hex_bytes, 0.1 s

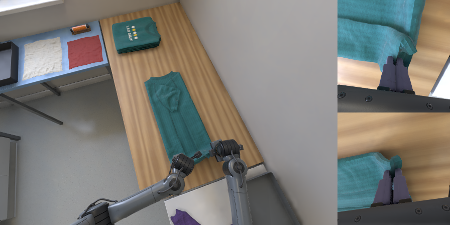R 241 854 104, -2 100 6, 31 6 -95, 8. L 55 853 42, -2 100 6, 31 6 -95, 5. Base. Head 2 69. Camera 935, 0 93 36, 100 0 0

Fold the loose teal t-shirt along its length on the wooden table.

7F97A777E8338037FEF4D7F77A677D837808800FFF800800800800800
